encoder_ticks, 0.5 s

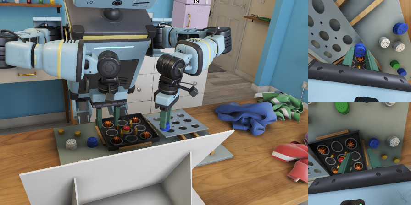R joints 131 31 -98 109 -83 85 -104, 469 -108 91, -1 -1 -100, 1 -100 1, 45. L joints 133 24 -103 97 99 -80 112, 516 87 85, 1 0 -100, 66 -75 1, 31. Torso joints 349. Base. Camera 1213 -309 557, -80 40 -44, 41 91 8
3536,2399,929,3284,1103,3014,868,45,3563,2325,871,3151,3176,1133,3325,31,349,0,0,2048

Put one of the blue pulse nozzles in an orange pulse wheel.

3498,2284,915,2965,1104,3009,664,45,3584,2295,884,3362,3163,1155,3367,20,349,0,0,2048
